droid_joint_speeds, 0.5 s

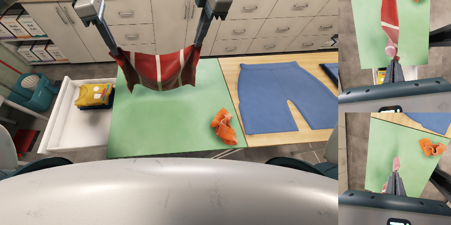R joints 111 33 -98 107 -74 82 -28, 575 -108 1148, 6 9 -99, -98 -18 -7, 3. L joints 91 44 -74 109 -77 101 -13, 550 204 1129, -7 -12 -99, -98 -17 9, 3. Torso joints 763. Base. Head 0 63. Camera 119 1 1467, 45 0 -89, 0 -100 0

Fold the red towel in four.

[0.04, -0.16, -0.02, -0.07, 0.08, 0.08, 0.21, 0.97, 0.18, 0.13, -0.14, 0.10, 0.00, 0.02, -0.17, 0.97, -0.002, 0.000, 0.000, 0.000, 0.00, 0.00]
